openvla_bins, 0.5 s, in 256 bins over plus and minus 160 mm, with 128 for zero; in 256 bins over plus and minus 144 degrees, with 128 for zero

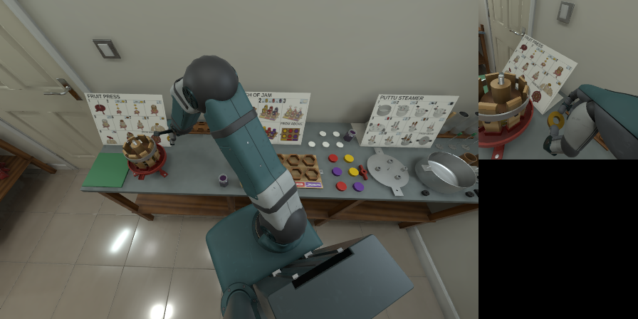R -322 -98 848, -35 58 73, -29 -81 51, 16, tips 17 25 107, 18 67 108, 6 45 63. Base. Head -25 58. Camera 891, 0 -53 -85

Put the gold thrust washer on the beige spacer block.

22 131 109 128 124 121 2 128 128 128 128 128 128 128 128 128 128 128 128 128 128
